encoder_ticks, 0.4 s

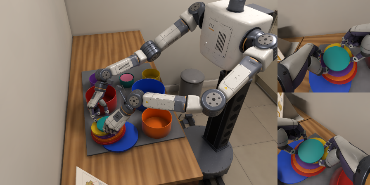R joints 56 6 -29 37 56 -53 2, 750 -71 79, -13 48 -87, 98 19 -4, 30, tips 12 16 124, 14 78 125, 6 44 74, -10 40 66, -22 39 59. L joints 63 12 -70 58 37 -55 69, 732 23 87, 3 -31 -95, -98 -21 4, 30, tips 12 -16 124, 14 -78 125, 6 -43 74, -10 -40 66, -21 -39 60. Torso joints 766. Base. Camera 952 745 935, -35 -68 -64, -89 46 -1
2683,2121,1717,2473,2684,1440,2067,30,12,16,124,14,78,125,6,44,74,-10,40,66,-22,39,59,2762,2180,1254,2703,2469,1423,2828,30,12,-16,124,14,-78,125,6,-43,74,-10,-40,66,-21,-39,60,766,0,0,2048

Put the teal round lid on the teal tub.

2685,2126,1714,2505,2678,1419,2094,27,17,17,124,16,75,126,6,44,75,-10,40,66,-21,39,59,2779,2182,1250,2719,2483,1407,2832,14,16,-21,124,16,-73,125,6,-43,71,-10,-40,63,-21,-39,58,766,0,0,2048
